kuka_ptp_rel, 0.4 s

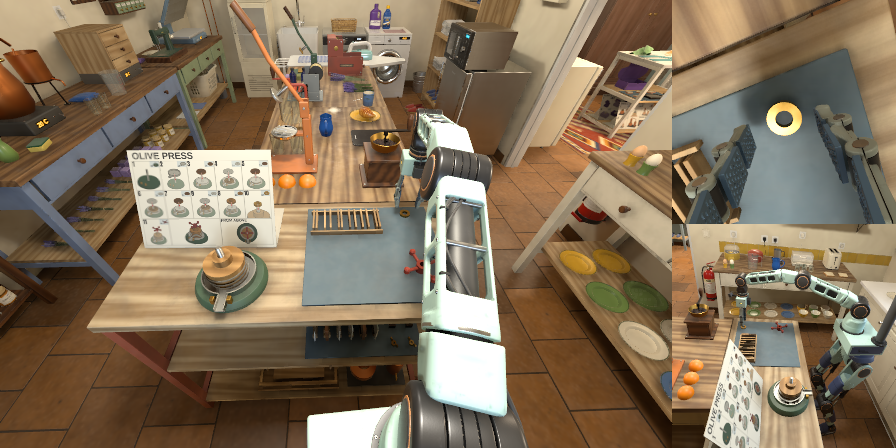R joints 18 67 8 37 -7 76 -3, 699 -183 67, 0 1 -100, -17 -99 -1, 57. Torso joints 398. Base. Camera 2 128 658, 72 -6 -70, -9 -100 0

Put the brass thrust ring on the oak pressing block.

PTP_REL {A1 0.18, A2 0.64, A3 -0.16, A4 3.89, A5 0.02, A6 -4.88, A7 0.23}
